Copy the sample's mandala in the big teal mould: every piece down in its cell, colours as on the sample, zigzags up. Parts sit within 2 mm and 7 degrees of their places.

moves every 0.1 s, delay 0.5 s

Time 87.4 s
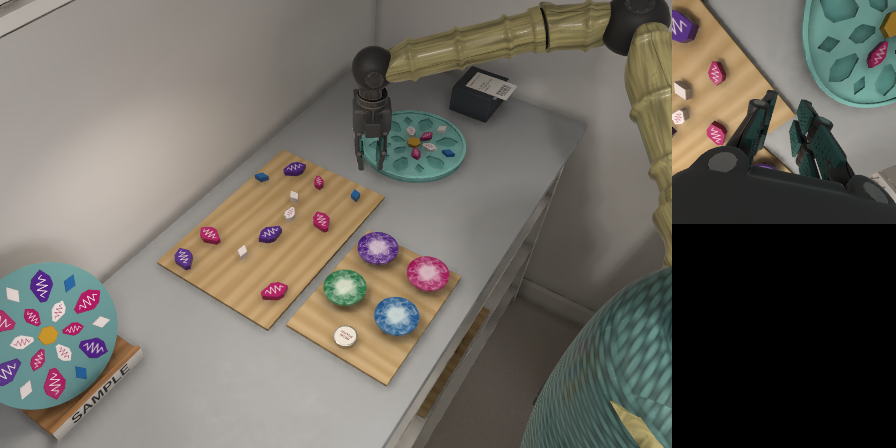C546 R524724519501600500600499503029e643638515

R455500465500503500500e453498485
R455500465500503500500e454500484
R456500465500503501500
R456501465500503501500
R455503465500503501500
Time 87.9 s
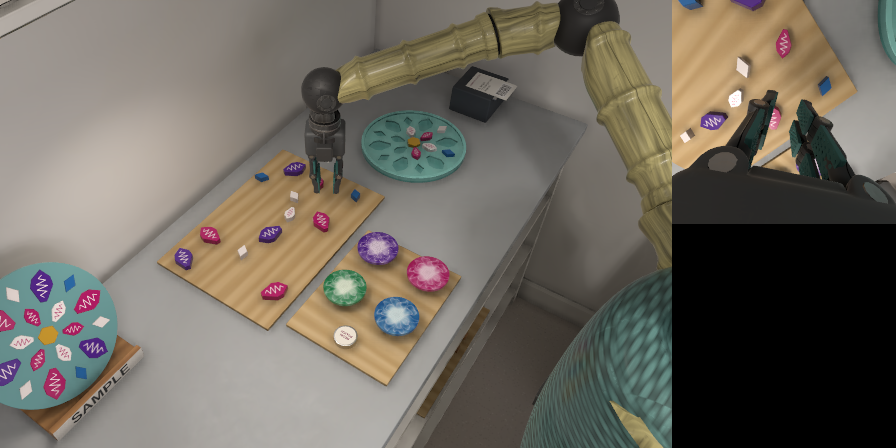C546 R497724498500600500600500497029e613635508

R457506467500503501500
R461509470501503500500
R469514476501503500500
R478518483500502501500
R488518491
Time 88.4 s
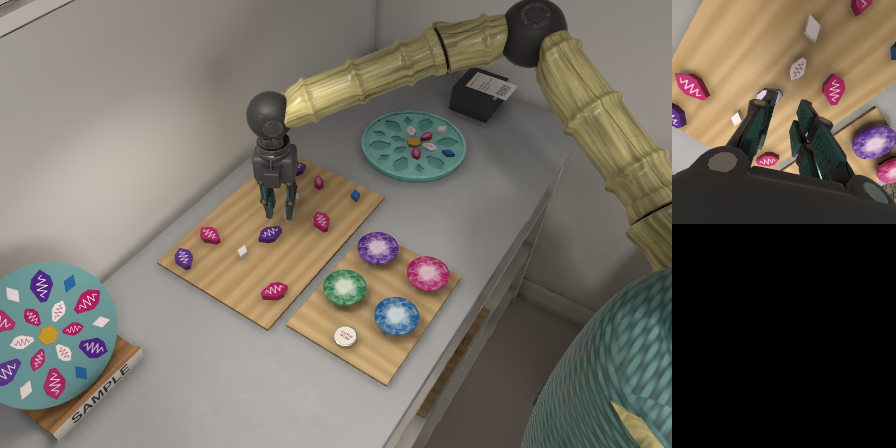C546 R476724480500600500600500492029e593635500

R496515497500501501500
R499509499
hold
hold
hold
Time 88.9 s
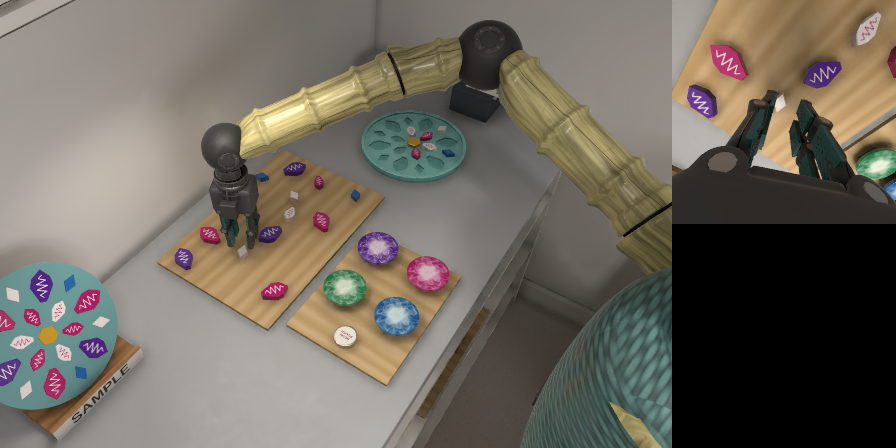C546 R459732466501600500599499487029e572641489

R500500500
hold
R500500500
hold
hold
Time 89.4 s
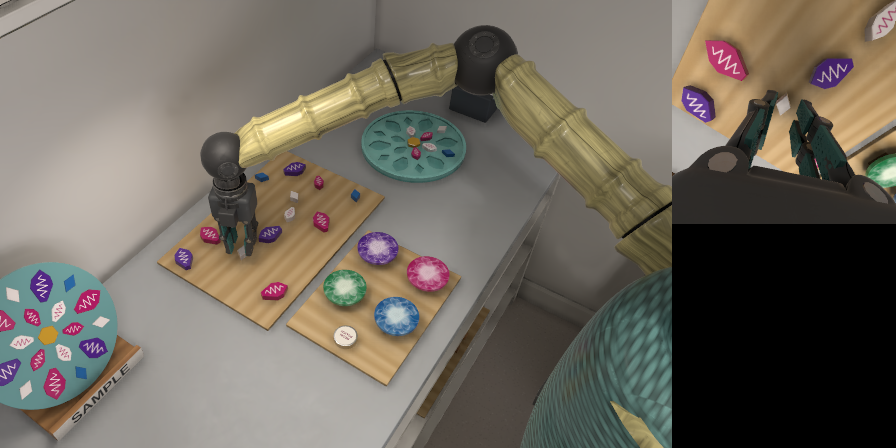C546 R458734466500600500599500487029e571642488

R499506501
R499511502500499500500
R499513502
R500510501
R500506499
R500504499
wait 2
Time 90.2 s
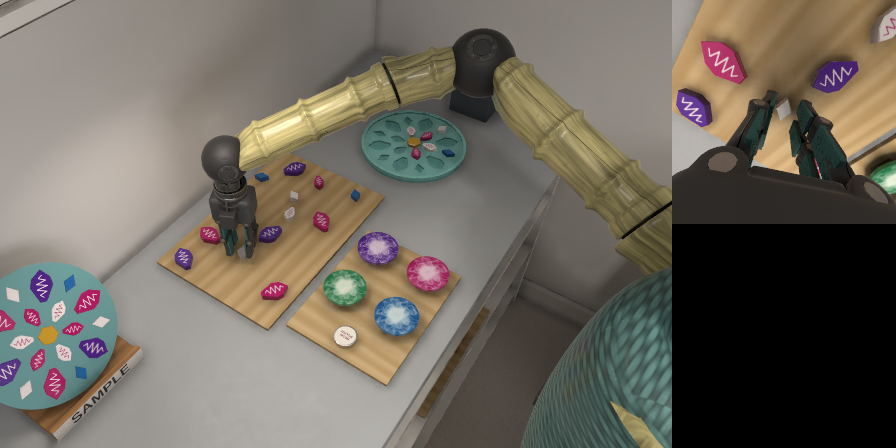C546 R458738467500600500599500487029e570644489

R500499500500500500471
hold
hold
hold
hold
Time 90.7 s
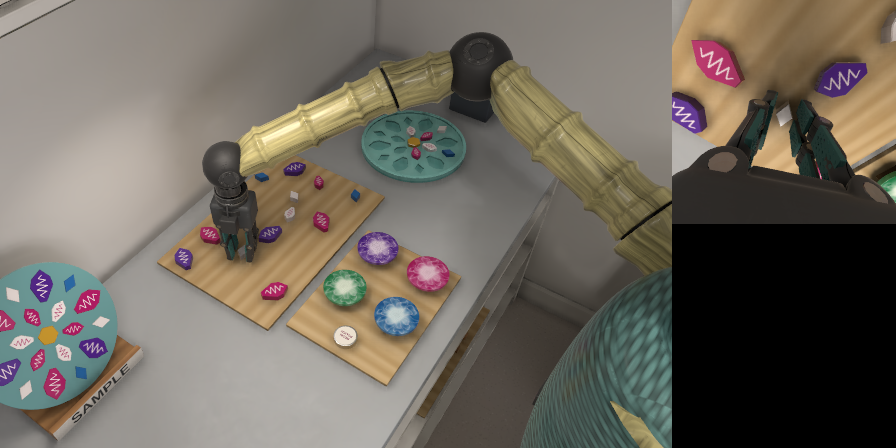C546 R458741467500600500599500487029e570645489

R500496499
R500492499
R500486500
R500483500
R500488500
hold
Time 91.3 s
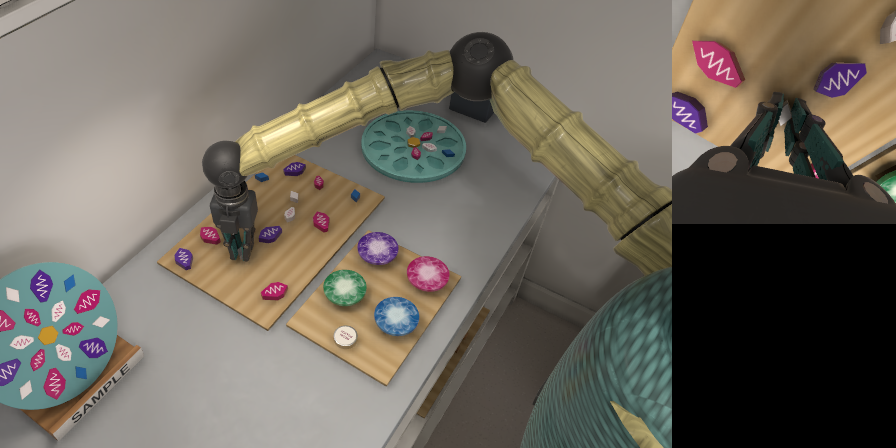C546 R458740467500600500599500487014e570645489

hold
hold
hold
R501494500
R503489502500499500500
